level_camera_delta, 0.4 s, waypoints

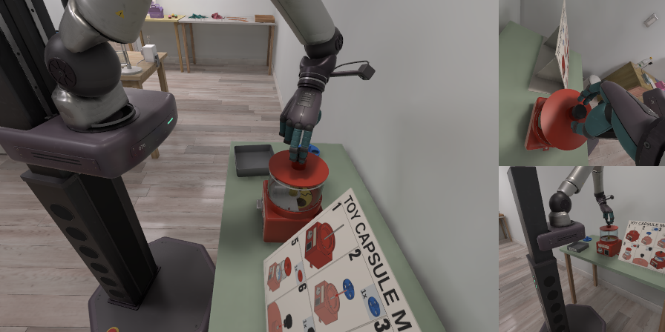R 132 314 466, 1 100 0, -42 1 -91, 44, tips 15 18 124, 24 77 126, 6 77 125, -10 40 66, -21 39 60. Base. Camera 1293, 2 61 79, 100 -3 0

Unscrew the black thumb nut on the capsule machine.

R500500500501607501503t500498500i500501500m500500500r500500501l500500500
